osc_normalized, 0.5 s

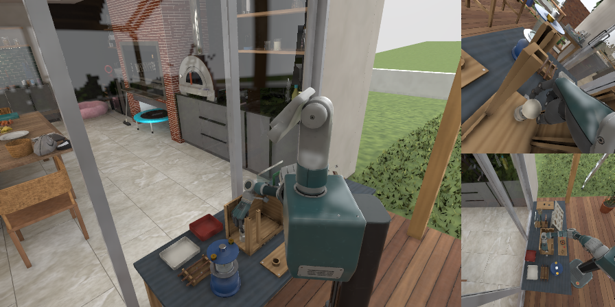R 285 -498 858, 2 2 -100, 56 83 3, 13, tips -4 27 125, 35 66 125, 6 45 70, -10 42 62, -21 40 56. Base. Camera 159 577 1803, 14 -89 -43, -99 -13 -5

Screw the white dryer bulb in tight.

[0.003, 0.000, -0.004, 0.000, 0.000, 0.000, 1.00, 0.069, 0.016, -0.006, -0.043, -0.026, -0.017, 0.000, 0.000, 0.000, 0.000, 0.000, 0.000, 0.000, 0.000, 0.000, 0.000, 0.000, 0.000]
